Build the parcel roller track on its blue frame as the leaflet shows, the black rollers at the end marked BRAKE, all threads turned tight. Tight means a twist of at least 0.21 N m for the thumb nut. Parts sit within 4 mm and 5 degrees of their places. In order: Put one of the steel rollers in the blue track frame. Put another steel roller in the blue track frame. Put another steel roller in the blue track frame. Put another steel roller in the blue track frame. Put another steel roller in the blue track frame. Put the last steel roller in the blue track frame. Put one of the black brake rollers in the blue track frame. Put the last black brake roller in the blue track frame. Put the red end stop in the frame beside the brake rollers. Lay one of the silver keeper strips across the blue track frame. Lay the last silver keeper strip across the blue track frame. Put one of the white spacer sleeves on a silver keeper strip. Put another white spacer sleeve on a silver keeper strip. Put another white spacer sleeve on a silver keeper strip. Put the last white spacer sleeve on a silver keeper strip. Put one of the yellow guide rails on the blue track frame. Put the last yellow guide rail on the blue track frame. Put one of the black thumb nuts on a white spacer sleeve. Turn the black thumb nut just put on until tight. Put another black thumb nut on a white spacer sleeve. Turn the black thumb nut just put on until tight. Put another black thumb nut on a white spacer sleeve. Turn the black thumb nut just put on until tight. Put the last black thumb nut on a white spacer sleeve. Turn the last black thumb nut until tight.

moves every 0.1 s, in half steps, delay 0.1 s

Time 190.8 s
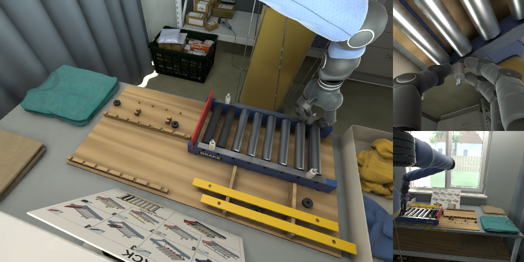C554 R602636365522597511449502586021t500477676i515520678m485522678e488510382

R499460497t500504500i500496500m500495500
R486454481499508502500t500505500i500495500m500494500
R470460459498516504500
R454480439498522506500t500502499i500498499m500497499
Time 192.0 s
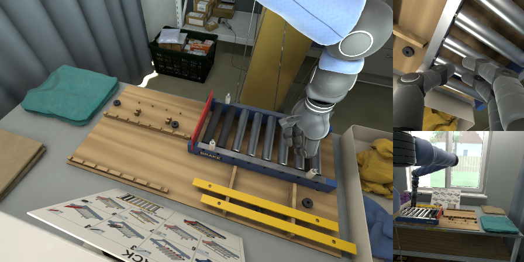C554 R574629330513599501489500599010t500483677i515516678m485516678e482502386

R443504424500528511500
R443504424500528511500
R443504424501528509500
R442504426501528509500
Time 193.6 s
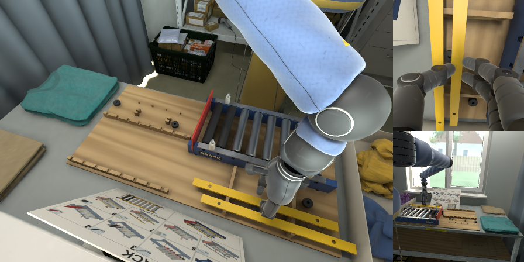C554 R546639295500600501532500595011t500483677i515516678m485516678e494509378

R503520503
hold
R501500503
hold
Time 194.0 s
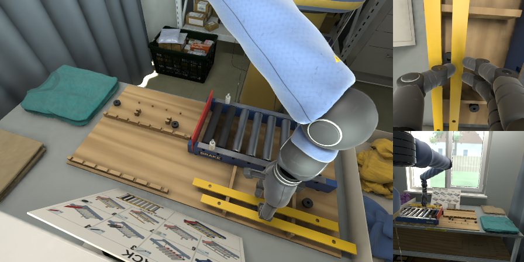C554 R546643295500600501532500595010t500483676i515516678m485516678e494511378

Rt500504500i500494500m500494500
hold
Rt500505500i500499499m500498499
Rt500505500i500500499m500500499
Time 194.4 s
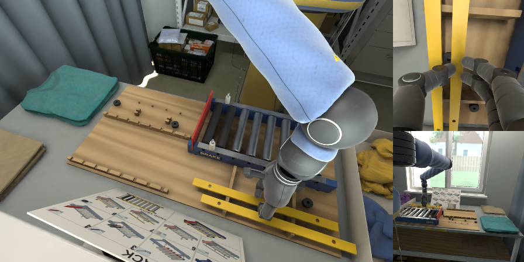C554 R546642295500600500532500595004t500486676i515513679m485513679e494510378

Rt500505500
Rt500505500
Rt500506497i500494498m500494498
Rt500513493i500488495m500488495
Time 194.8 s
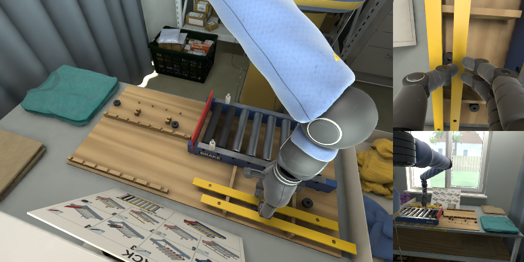C554 R546642295500600500532500595002t500489677i515514678m485514678e494510378

Rt500518490i500483493m500483493
Rt500519490
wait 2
R502478505
R503456514
R505438545
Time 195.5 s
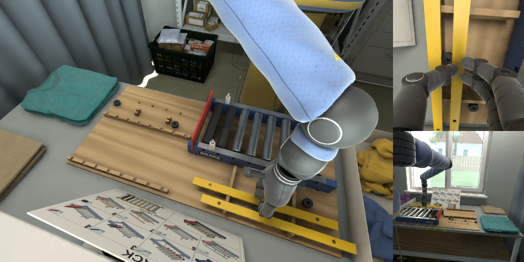C554 R546641296500600501532499595002t500489676i515513678m485514678e493510379

R505436580e445460533
R504436593e441458538
R504442593
R506456574
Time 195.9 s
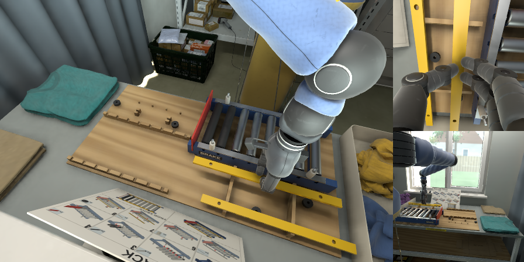C554 R547626312500600499532501595002t500489676i515513678m485513678e479498388

R506474552502500501500
R504484526
hold
hold
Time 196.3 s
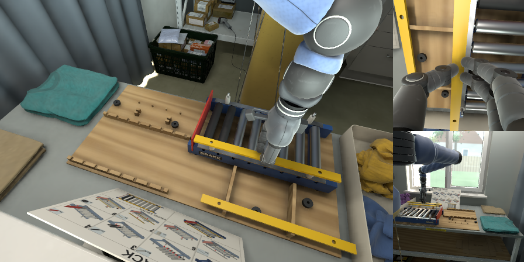C554 R547621322499600499532501595002t500489676i515513678m485513678e475497391

hold
hold
R503494503
hold
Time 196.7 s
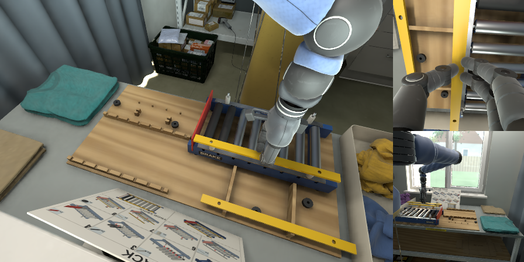C554 R547621322499600500532500595002t500489676i515513678m485513678e475496391

hold
hold
R504500510
R509502521
R510500522501500498500
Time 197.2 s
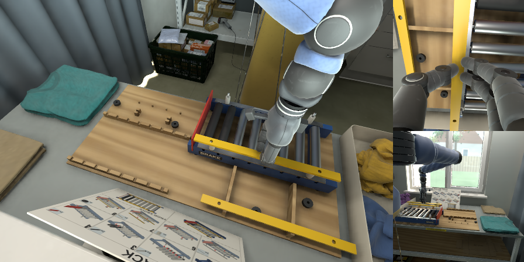C554 R547622323499600500532500595002t500489676i515513678m485513678e475497391

R509502519
R505510513502500501500
R504518506
R504520502
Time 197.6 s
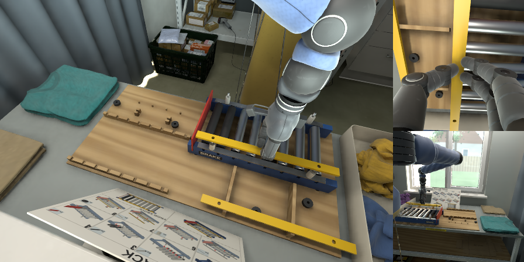C554 R549624326500600501532499595002t500489676i515513678m485513678e474499391

R502516501
R500508500
hold
R504498502
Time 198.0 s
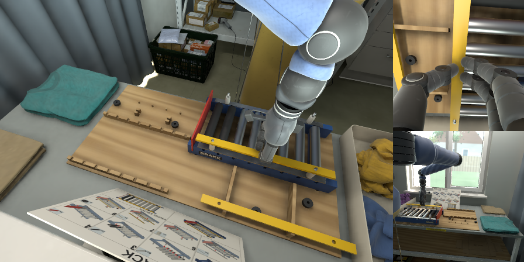C554 R549627326500600501532499595002t500489676i515513678m485513678e474501391

R506498500
R507498503
hold
R502496505
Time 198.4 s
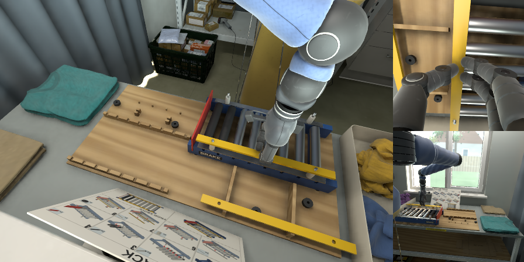C554 R549628326500600501533499595002t500489676i515513678m485513678e475501391

R500498504
R501502503
R502504501
R502502501
